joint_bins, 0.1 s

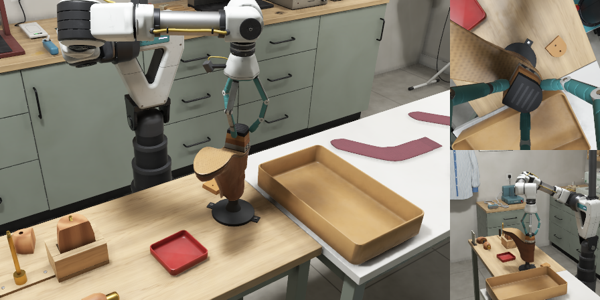R joints 121 15 -102 85 -64 88 122, 490 64 257, 0 0 -100, -57 82 0, 49, tips 0 -31 200, 26 16 200, -26 16 200. Torso joints 315. Camera 1449 -531 862, -74 43 -51, 49 87 1

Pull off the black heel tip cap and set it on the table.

128 128 128 128 128 128 128 34 128 137 125 116 122 123 141 121 123 128
